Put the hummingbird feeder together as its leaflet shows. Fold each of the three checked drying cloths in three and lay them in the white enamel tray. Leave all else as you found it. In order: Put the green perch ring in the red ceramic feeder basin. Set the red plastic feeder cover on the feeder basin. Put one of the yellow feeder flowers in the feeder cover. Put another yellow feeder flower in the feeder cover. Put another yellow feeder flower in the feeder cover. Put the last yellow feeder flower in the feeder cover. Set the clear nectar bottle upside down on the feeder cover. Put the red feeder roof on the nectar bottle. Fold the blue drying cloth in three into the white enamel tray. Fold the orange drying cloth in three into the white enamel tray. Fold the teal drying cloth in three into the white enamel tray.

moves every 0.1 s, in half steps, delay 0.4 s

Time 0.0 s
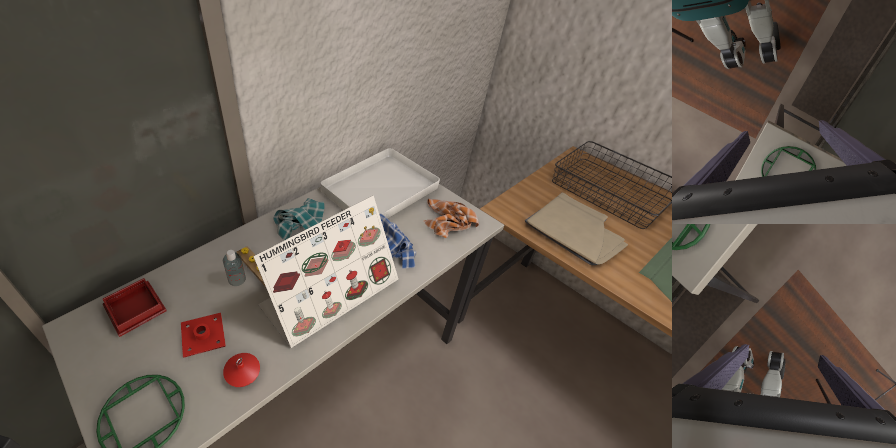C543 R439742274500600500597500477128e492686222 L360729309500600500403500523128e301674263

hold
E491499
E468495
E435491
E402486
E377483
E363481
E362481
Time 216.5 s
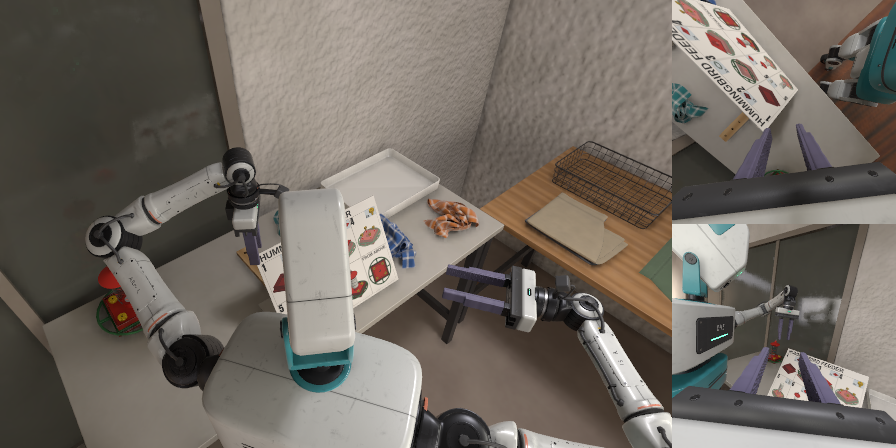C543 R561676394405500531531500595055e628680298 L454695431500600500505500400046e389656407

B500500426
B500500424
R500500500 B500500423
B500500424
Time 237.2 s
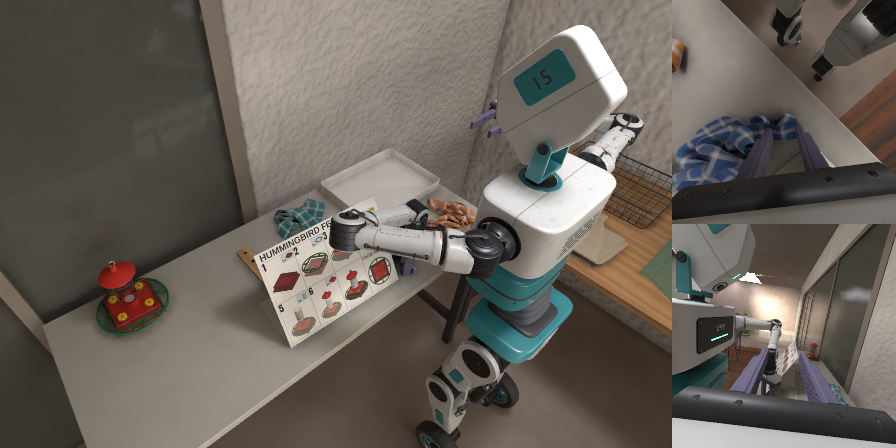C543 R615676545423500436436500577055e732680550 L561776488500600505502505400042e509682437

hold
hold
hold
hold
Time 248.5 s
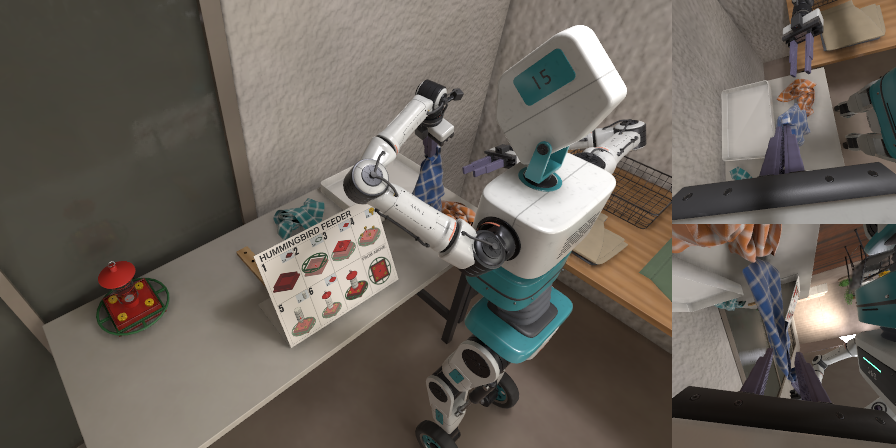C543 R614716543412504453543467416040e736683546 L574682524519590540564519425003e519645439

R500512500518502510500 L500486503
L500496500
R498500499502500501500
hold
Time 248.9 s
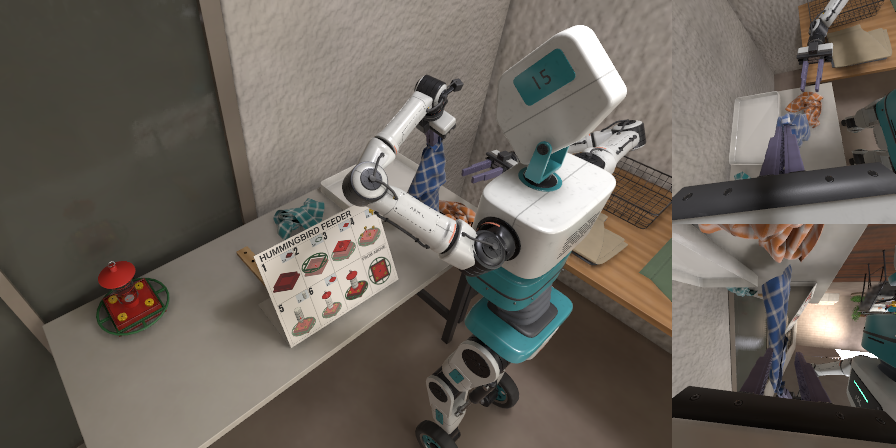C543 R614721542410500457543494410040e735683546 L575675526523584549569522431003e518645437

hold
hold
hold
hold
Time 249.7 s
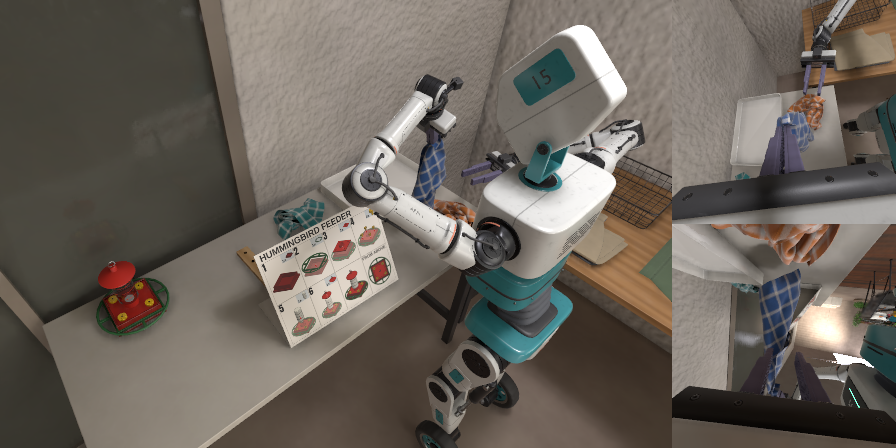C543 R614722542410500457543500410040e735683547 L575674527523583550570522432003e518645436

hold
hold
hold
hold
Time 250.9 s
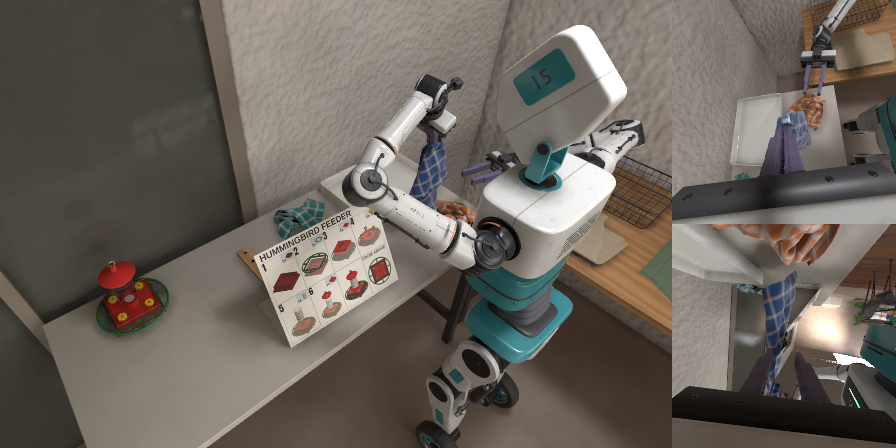C543 R614722542410500457543500410040e735683547 L575674527523583550570522432003e518645436

hold
hold
hold
hold
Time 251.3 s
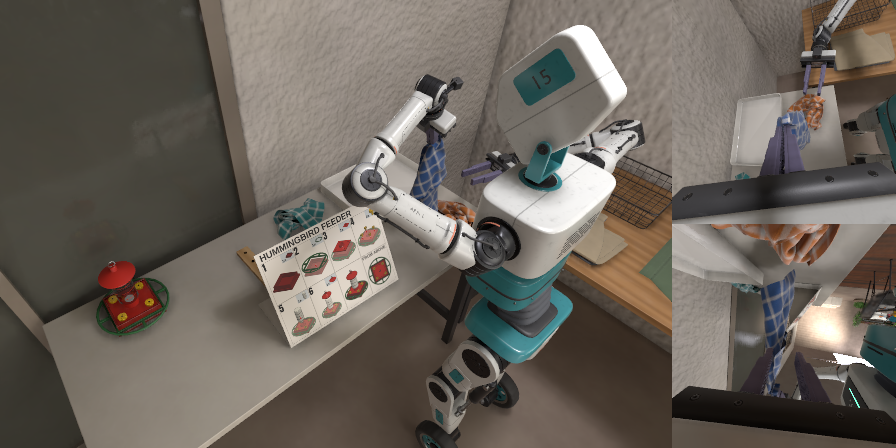C543 R614722542410500457543500410040e735683547 L575674527523583550570522432003e518645436

hold
hold
hold
R493494499500496500488
R481490497500490500500
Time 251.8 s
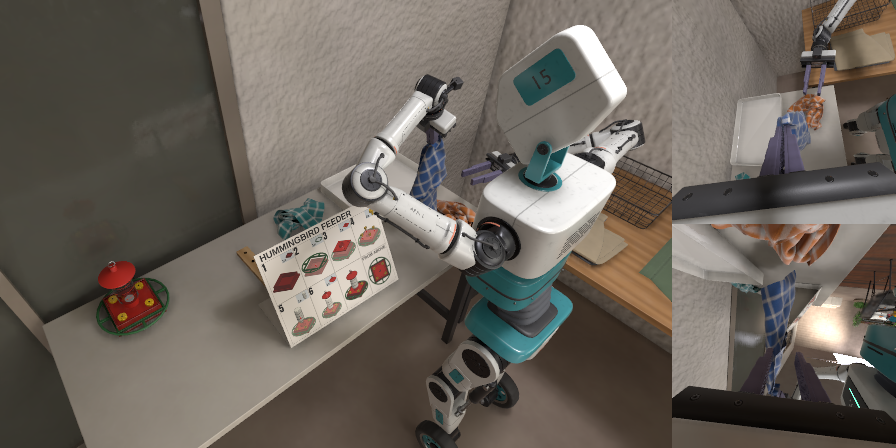C543 R614722542410500457543500410040e735683547 L575674527523583550570522432003e518645436

R471484497500484500500
R464482496500482500500e458498543
R463480495500480500500e453492544
R463478495500480500500e444490544
R463478495500480500500
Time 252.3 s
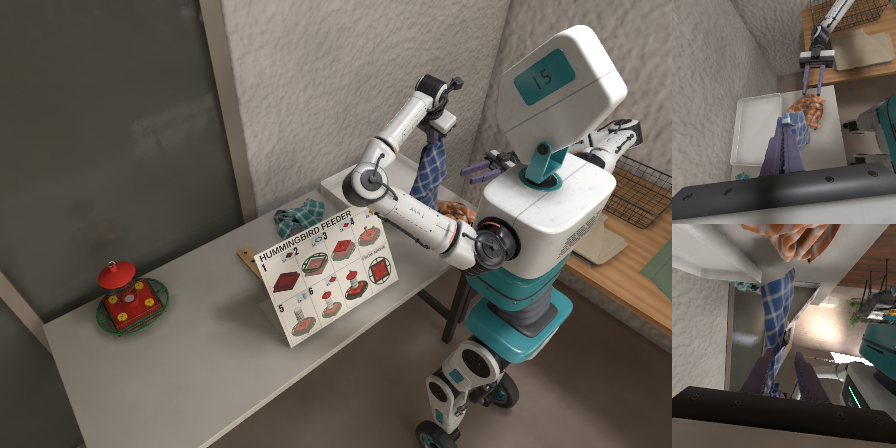C543 R612720542411500454546500411040e733683549 L575674527523583550570522432003e518645436

R464480493500480500500
R463486487500486500500
R464490480500492500500
R465496473
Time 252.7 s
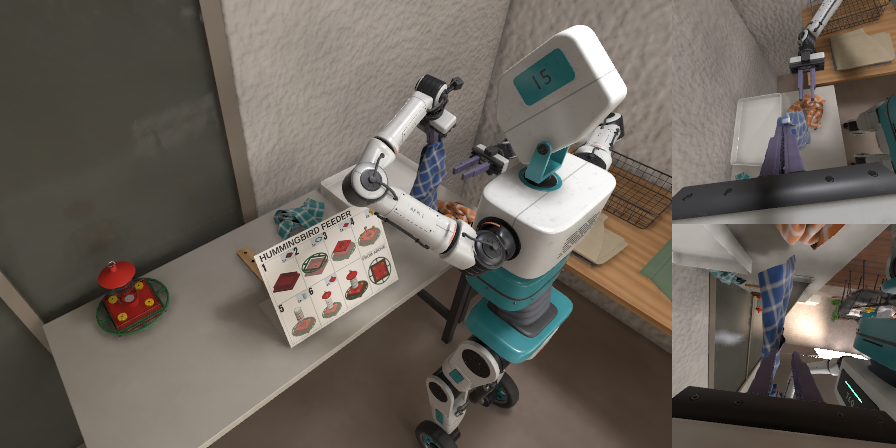C543 R604716541419500441559500419028e722682558 L575674527523583550570522432003e518645436

R468498470
R474500475
R481500482
R491500489
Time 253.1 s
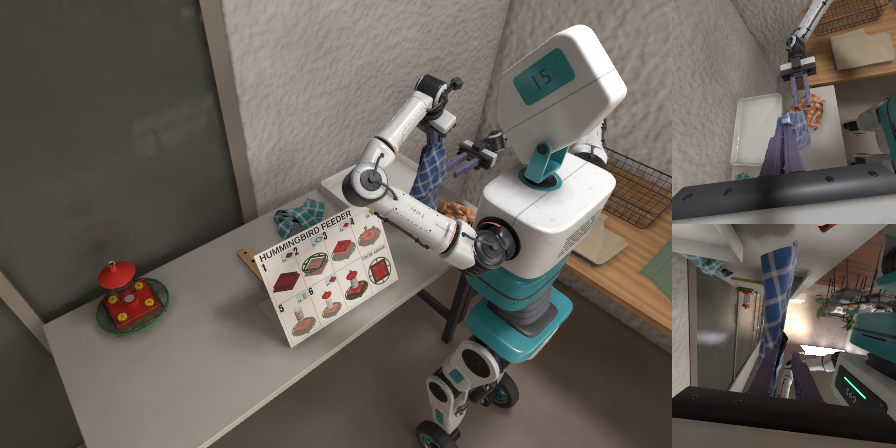C543 R596713538426500432568500426028e711681565 L575674527523583550570522432003e518645436

hold
hold
hold
hold
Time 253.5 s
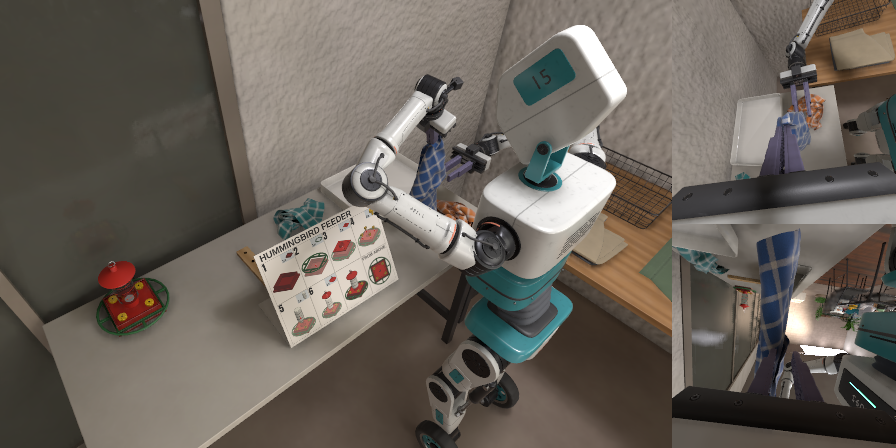C543 R590713533426500432568500426028e707682567 L575674527523583550570522432003e518645436

hold
hold
hold
hold
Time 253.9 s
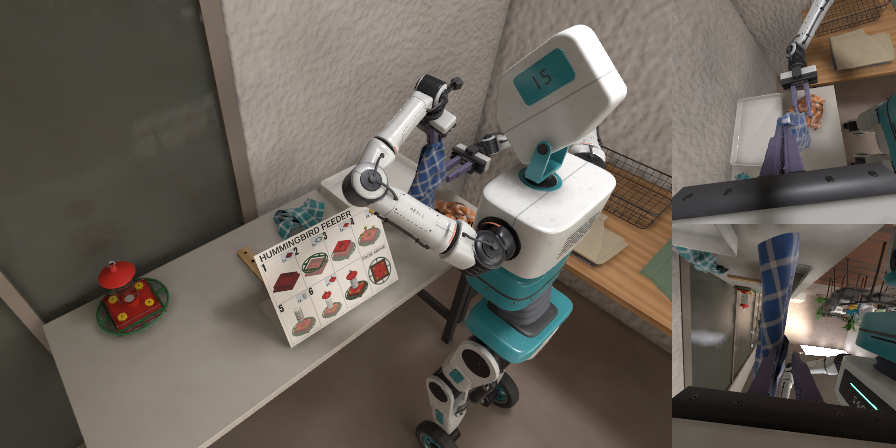C543 R590713532426500432568500426028e707682567 L575674527523583550570522432003e518645436

hold
hold
hold
hold
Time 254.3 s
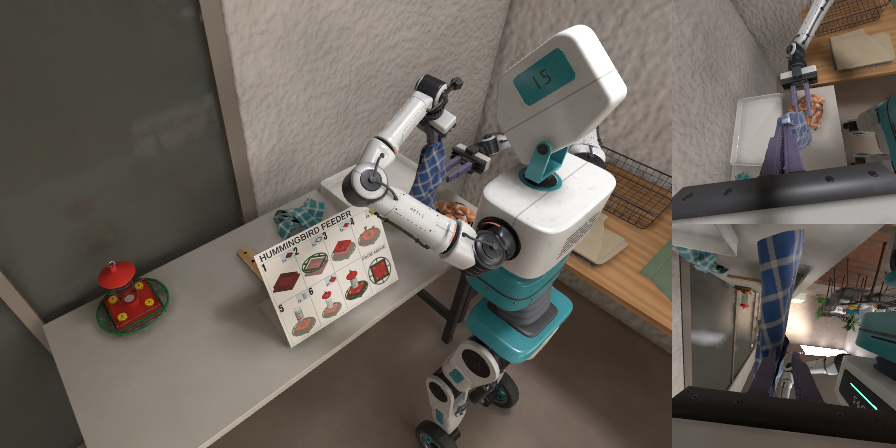C543 R590713532426500432568500426028e707682567 L575674527523583550570522432003e518645436

hold
hold
hold
hold
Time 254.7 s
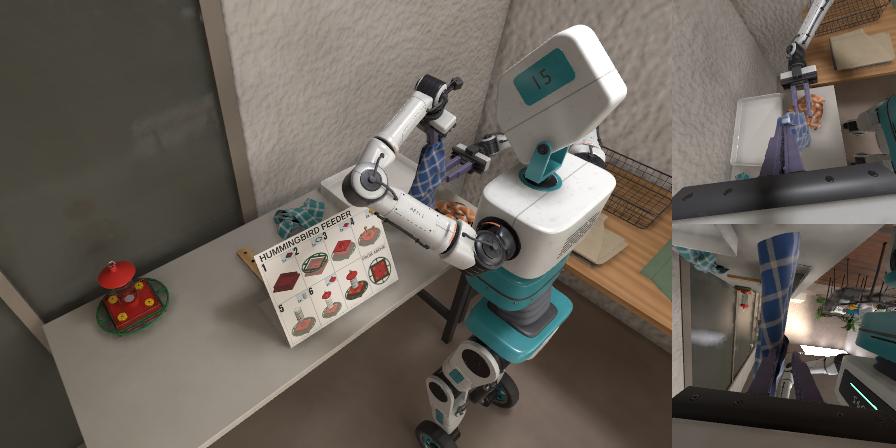C543 R590713532426500432568500426028e707682567 L575674527523583550570522432003e518645436

hold
hold
hold
hold
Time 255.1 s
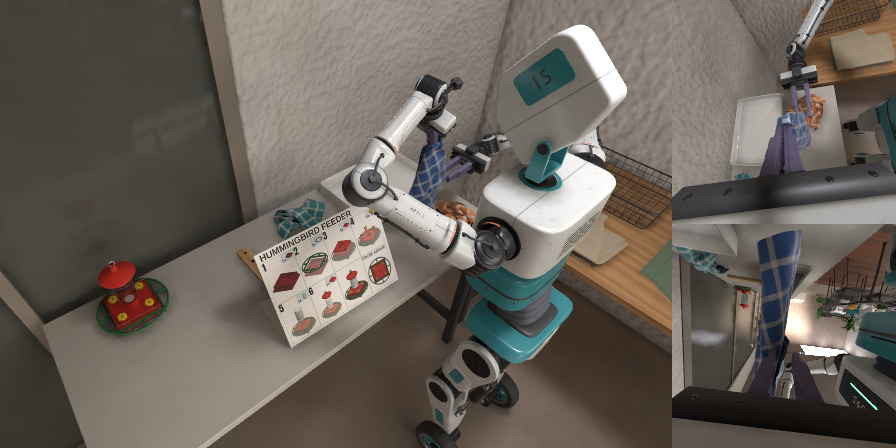C543 R590713532426500432568500426028e707682567 L575674527523583550570522432003e518645436

hold
hold
hold
hold
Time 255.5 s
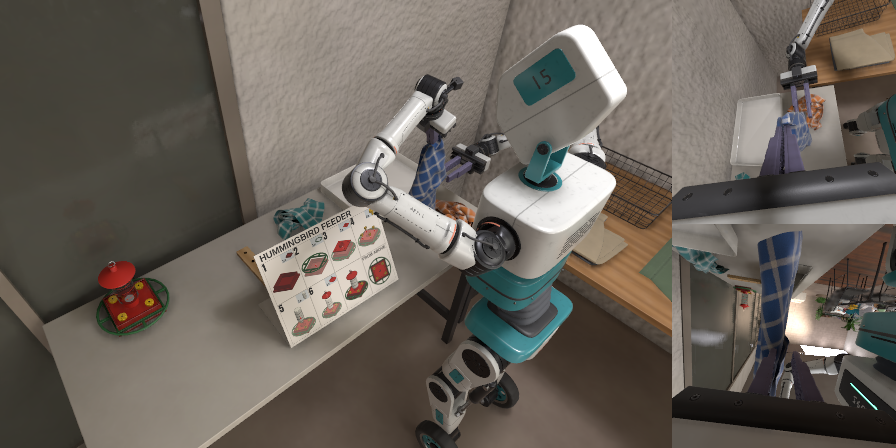C543 R590713532426500432568500426028e707682567 L575674527523583550570522432003e518645436

hold
hold
R498500499500500500472
hold
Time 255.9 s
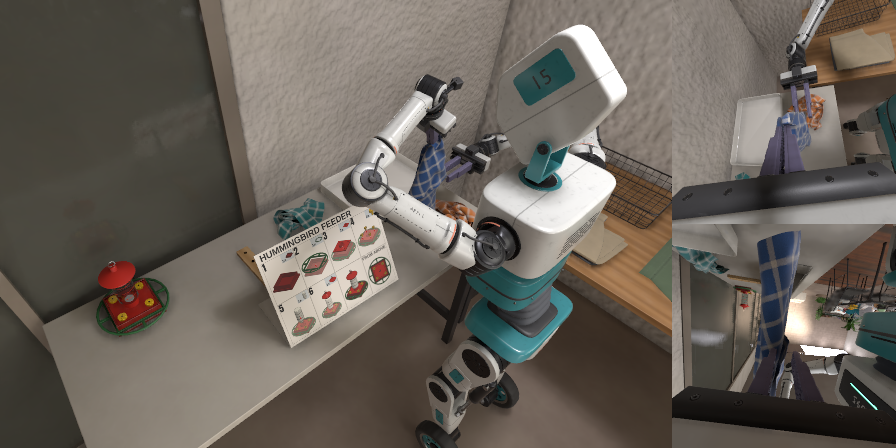C543 R590713532426500432568500426028e707682567 L575674527523583550570522432003e518645436

R498500499
hold
hold
hold
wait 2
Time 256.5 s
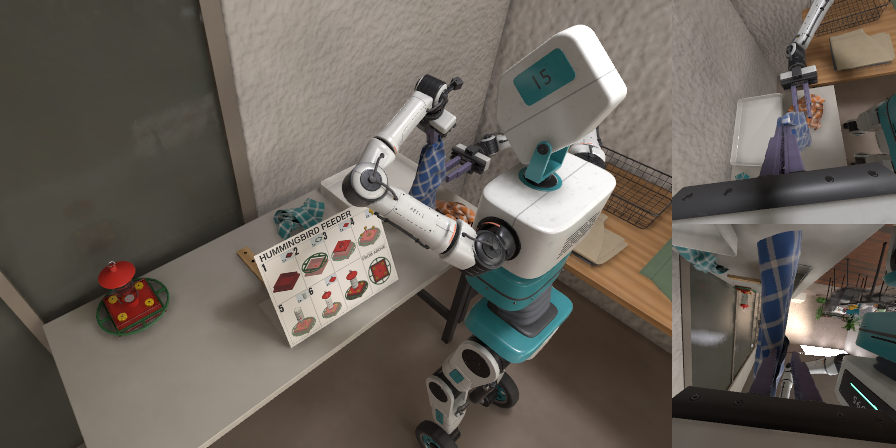C543 R590713532426500432568500426016e707682567 L575674527523583550570522432003e518645436

hold
hold
hold
hold
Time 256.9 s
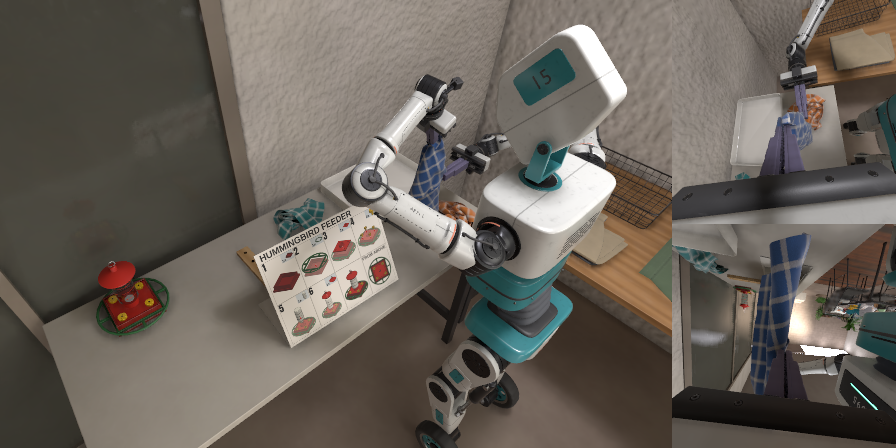C543 R590713532426500432568500426002e707682567 L575674527523583550570522432003e518645436

hold
hold
hold
hold
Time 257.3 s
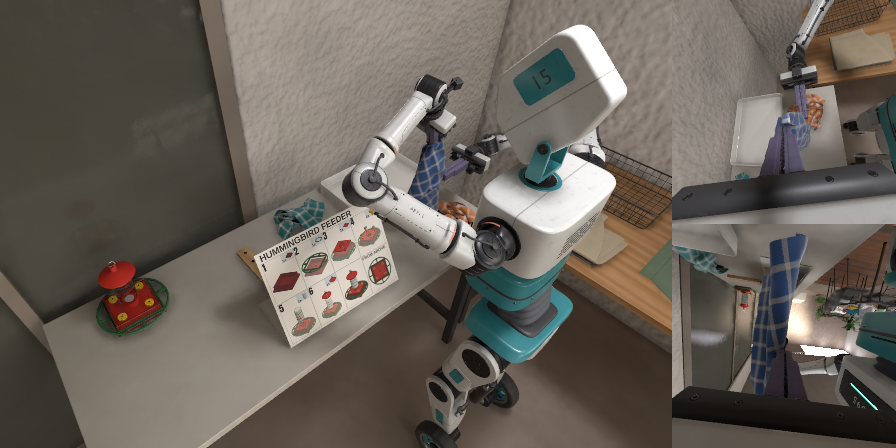C543 R590713532426500432568500426002e707682567 L575674527523583550570522432003e518645436

hold
hold
hold
R502492504503500497500 L502502501503500497500
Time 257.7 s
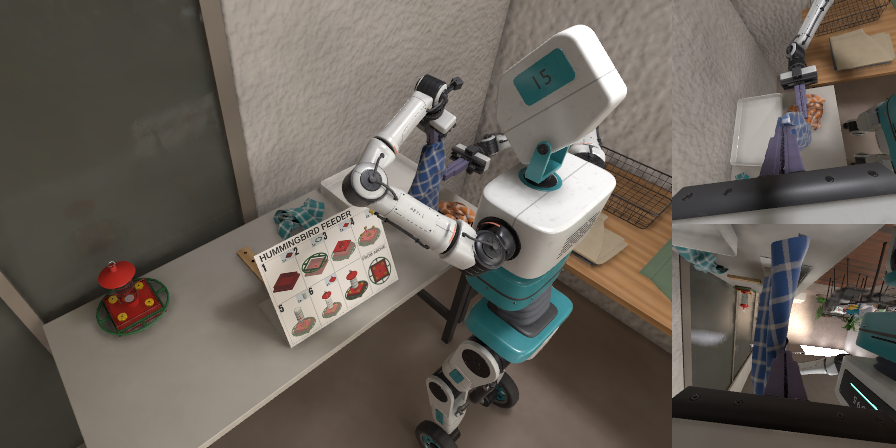C543 R590713532426500432568500426002e707682567 L575674527523583550570522432003e518645436

R508482509505502494500 L502504501505500494500
R512472513508504491500 L503504500505498491500
R517464517510504488500 L504504501506498490500
R519460521513504488500 L506506502508498488500
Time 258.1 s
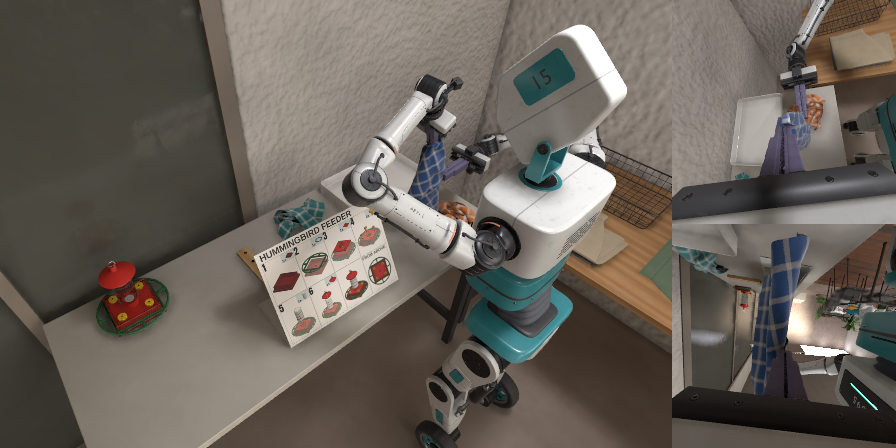C543 R590713532426500432568500426002e707682567 L575674527523583550570522432003e518645436

R519460521513504488500 L505508504509498487500
R517460520512504486500e528474482 L503508503510498485500
R519458518512504486500e521476484 L504508501510498485500
R520458520510504488500e521482484 L504508501510500485500
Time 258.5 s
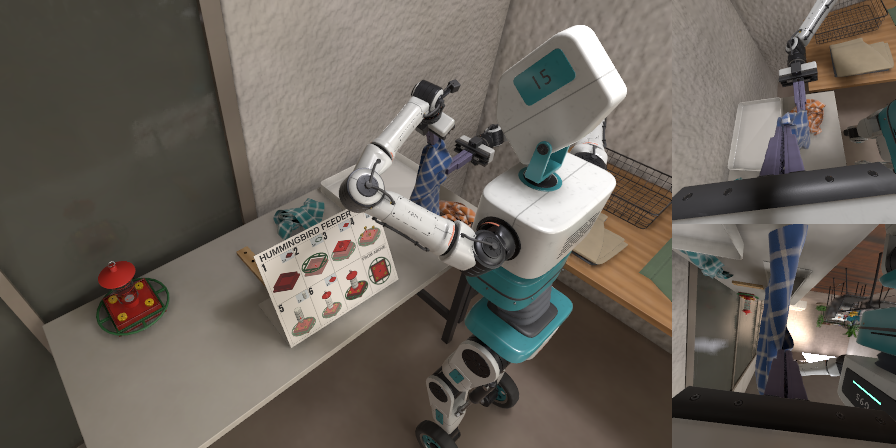C543 R592707535425509435566500425002e713678564 L576675527527580554571521433003e516648434

R520460522510504488500 L504508501510500485500
R519460521512504486500 L503508503509498487500
R519458521512504486500 L505508504509498487500
R517456520512504486500 L506506505510498485500
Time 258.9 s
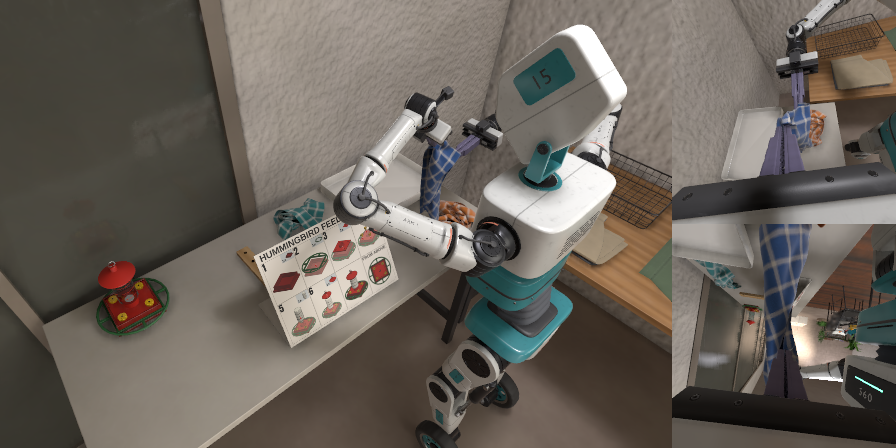C543 R596698539424523439563501422002e719673560 L577676527534573559575517436003e513653429

R514456517513504488500 L506506505510498485500
R508456512514502486500 L508506506509500487500
R506454508514502486500 L509506508509500487500
R504454508514504486500 L511504509510498485500e498514487
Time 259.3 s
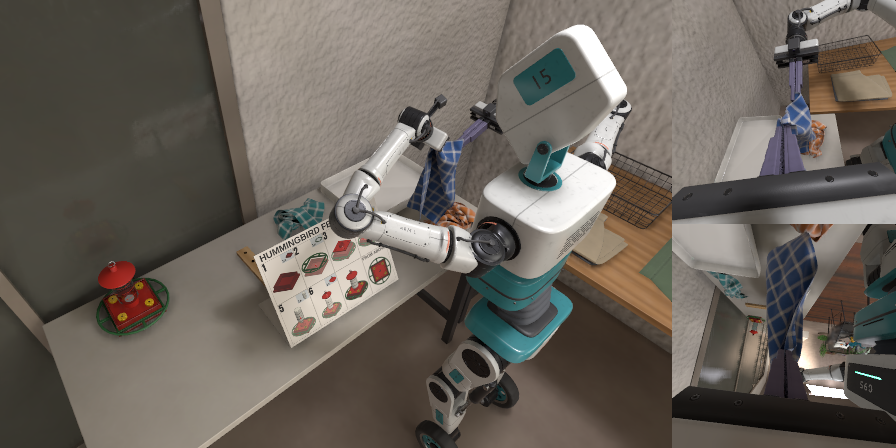C543 R601689544425535444561501420002e722670558 L577678528541564565577514437003e510659425

R502452507515504489500e484456497 L514504512512500486500
R502450504515502489500 L512502513512500486500
R502452504516502487500 L512504513510500485500
R500452506514502486500 L512504513510500485500
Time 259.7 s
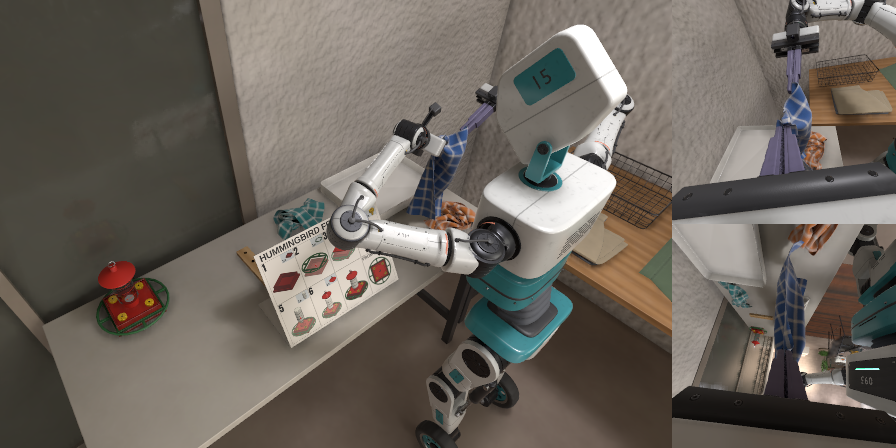C543 R603679547429549449559503419002e720664557 L579680529547555569578510439003e509665422

R500452506514502486500 L512504513512500486500
R500452506516504487500 L512504513510500488500
R500450506516504487500e472448484 L514504512510500488500
R503450505514502486500e470448483 L512502510509500487500
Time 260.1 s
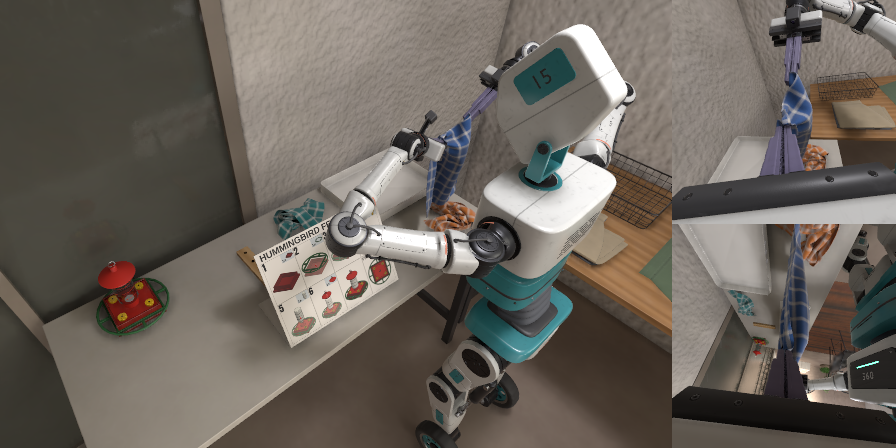C543 R604669548433561457558507419002e716654557 L582680532552544573579506439003e508668421

R503454505513502488500e470452483 L509502511508500488500
R500464506512502492500 L508502509508500491500
R499474504508502494500 L508502506505500494500
R500484503
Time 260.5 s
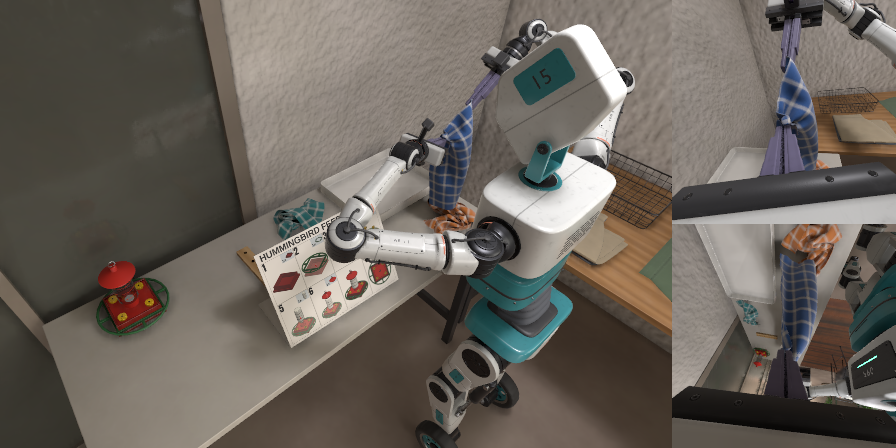C543 R604658550439572466557510418002e710643555 L585681535556532576580503440003e507673421

L500502500501500498500
L500502500
hold
hold
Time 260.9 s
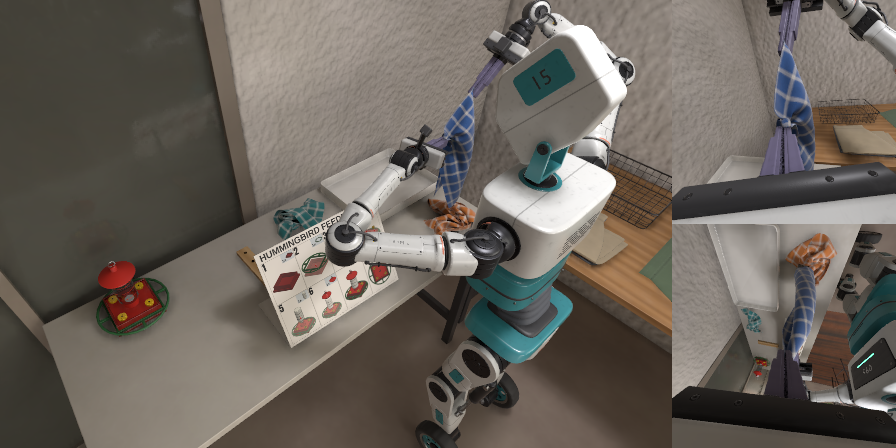C543 R604650551444579473557512419002e704635552 L587681537558524577580500440003e507676422

hold
hold
hold
hold
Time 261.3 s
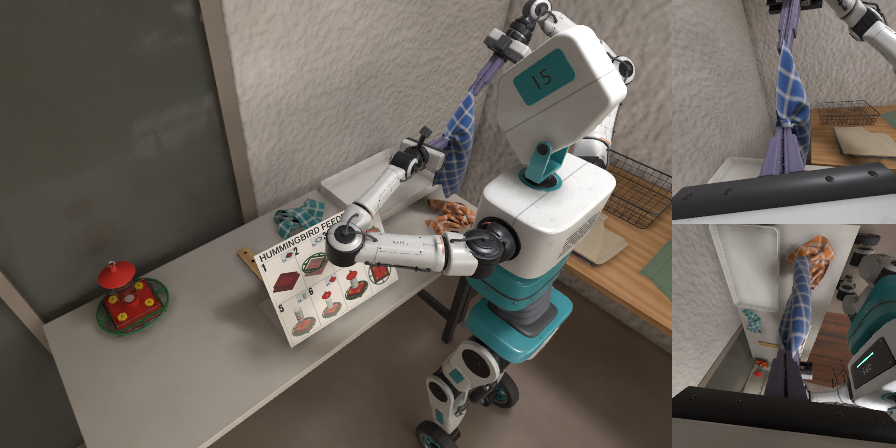C543 R604649551444579473557512418002e704635552 L587682537559523578580500440003e507677422

L500500500500500500532
hold
hold
hold
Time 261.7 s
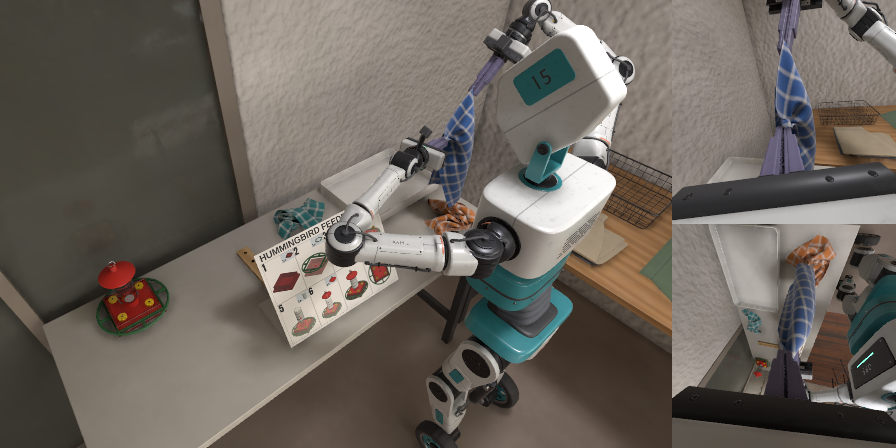C543 R604649551444579473557512418002e704635552 L587682537559523578580500440003e507677422

hold
hold
hold
hold
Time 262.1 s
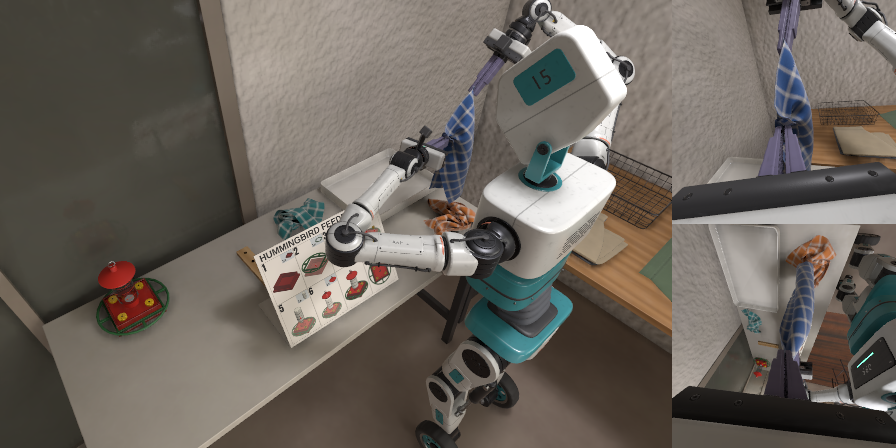C543 R604649551444579473557512418002e704635552 L587682537559523578580500440016e507677422

hold
L497502495500498500500
L492504488
L484506479501498498500
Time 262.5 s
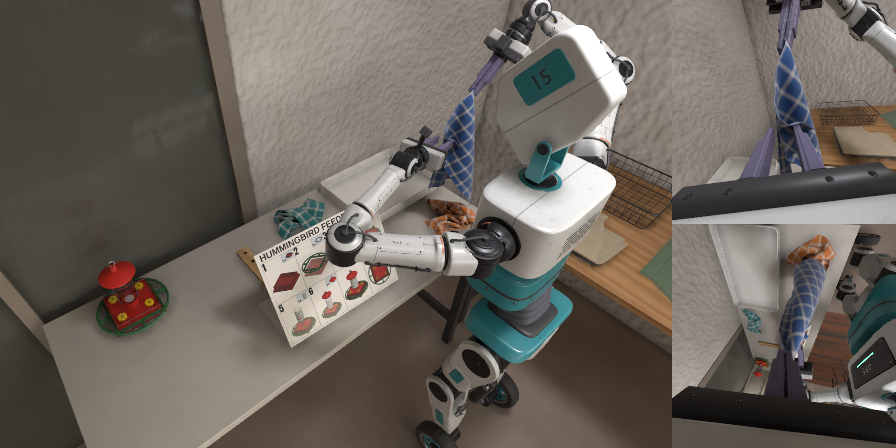C543 R604649551444579473557512418002e704635552 L587682537559523578580500440035e507677422

R500500500501500498500 L479508472503498497500
L481514470503498497500
L482518475504498498500
R500500500 L488524480505498497500
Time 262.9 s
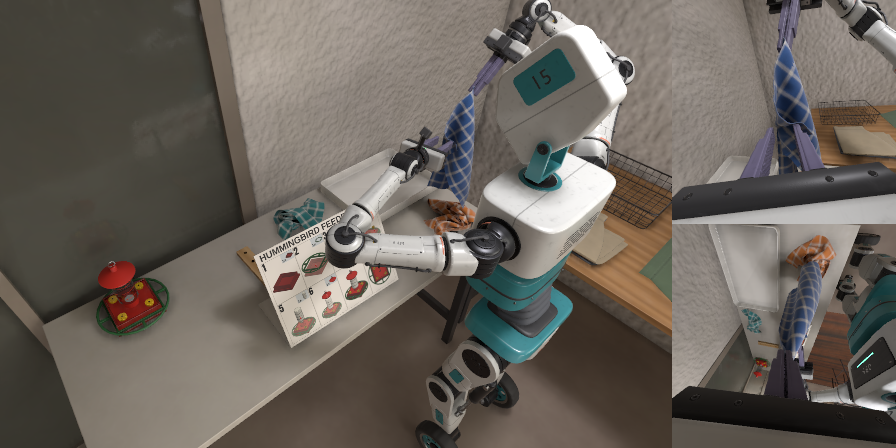C543 R604649551444579473557512418002e704635552 L586682536558523578580500440035e507677420

L490530484505498497500
L492536485505500497500
L493536486507500495500
L493534486507498495500
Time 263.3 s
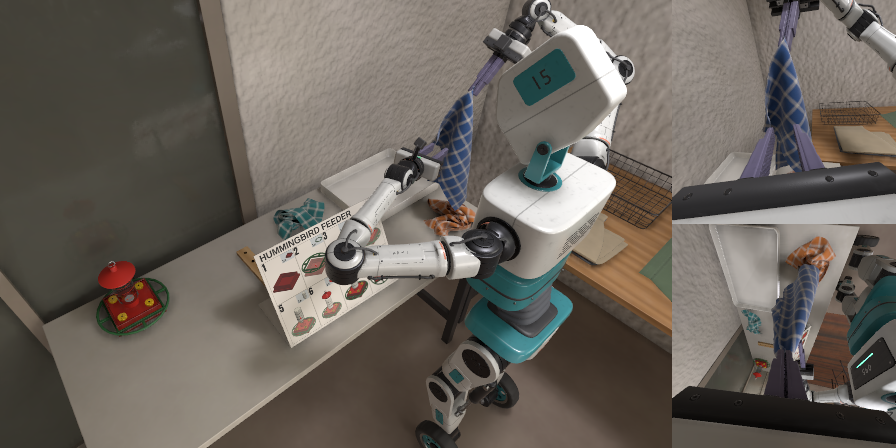C543 R604649551445579474557512419002e704634552 L582685530557520580581500442035e507681411

L493534486505498497500
L493530489504498495500
L495524490504498495500
L497514495
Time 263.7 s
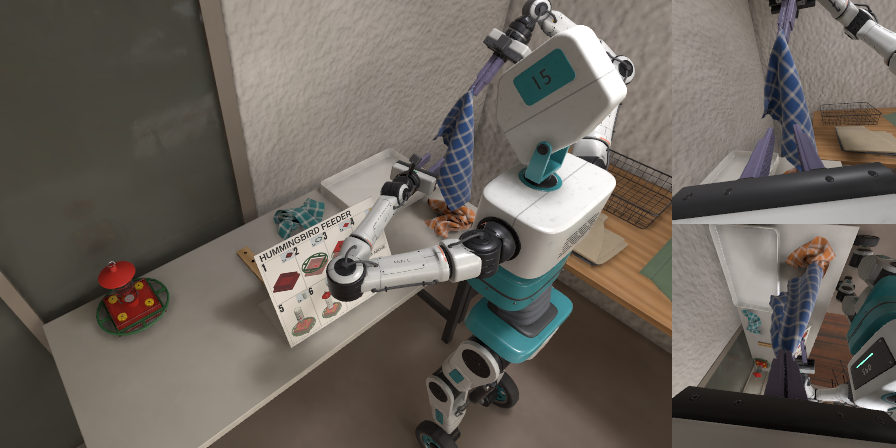C543 R604649551445579474557512419002e704634552 L580692526557515581582500443035e508688404

hold
hold
hold
hold
